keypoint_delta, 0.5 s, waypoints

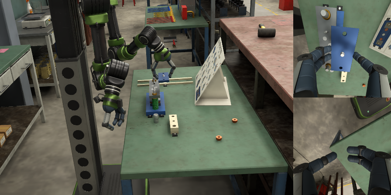R -172 670 1194, 0 100 0, 43 0 90, 22, tips 0 -20 130, 12 19 130, -12 19 130. L 47 652 1699, 0 100 0, 100 0 -2, 50, tips 0 34 144, 12 -33 146, -12 -33 146. Base. Camera 822, -3 41 91, 100 6 0

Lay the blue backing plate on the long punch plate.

R500500499502500505498500497t500500500i500500499m500500500 L499511495484500502514499501t500474493i500522495m500522495 B500501500
